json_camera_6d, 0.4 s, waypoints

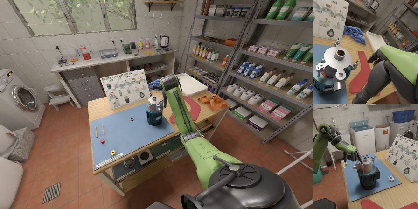R 62 -31 695, 1 72 69, 18 -68 71, 69, tips 15 -10 123, 15 105 124, 6 43 74, -10 40 66. Base. Head -27 42. Camera 727, 0 -74 -67
{"arm": {"position": [0.062, -0.031, 0.695], "rotation": [-0.983, -0.124, 0.137, 0.185, -0.683, 0.707], "gripper": 0.069, "thumb": [0.015, -0.010, 0.123], "index": [0.015, 0.105, 0.124], "middle": [0.006, 0.043, 0.074], "ring": [-0.010, 0.040, 0.066]}, "base": [0.000, 0.000, 0.000], "head": [-0.470, 0.730]}

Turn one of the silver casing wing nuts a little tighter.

{"arm": {"position": [0.051, -0.071, 0.711], "rotation": [-0.988, -0.099, 0.117, 0.153, -0.663, 0.733], "gripper": 0.037, "thumb": [0.015, 0.014, 0.125], "index": [0.015, 0.083, 0.126], "middle": [0.006, 0.043, 0.074], "ring": [-0.010, 0.040, 0.066]}, "base": [0.000, 0.000, 0.000], "head": [-0.472, 0.730]}
